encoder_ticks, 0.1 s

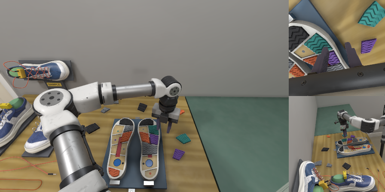R joints -19 101 89 117 75 89 -53, 557 -267 876, -7 7 -100, -71 -71 0, 37. Torso joints 563. Base. Camera 249 -35 1367, 72 -32 -62, -40 -91 0
1835,3202,3056,3374,2898,3065,1450,37,563,0,0,2048

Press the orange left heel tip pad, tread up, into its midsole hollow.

1917,3196,3068,3273,2924,3072,1565,35,563,0,0,2048
